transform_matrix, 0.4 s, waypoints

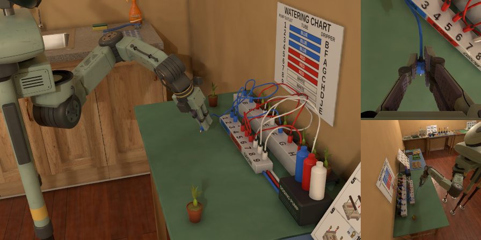R 673 -100 104, 46 9 -88, 46 -88 15, 11. Base. Camera 133 -1215 720, 34 83 -44, 91 -41 -6
matrix: 0.760 0.460 0.458 0.673 0.476 -0.875 0.090 -0.100 0.442 0.149 -0.884 0.104; gripper: 0.011
base: 0.000 0.000 0.000

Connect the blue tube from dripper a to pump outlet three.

matrix: 0.588 0.304 0.749 0.731 0.344 -0.933 0.108 -0.078 0.732 0.195 -0.653 0.132; gripper: 0.000
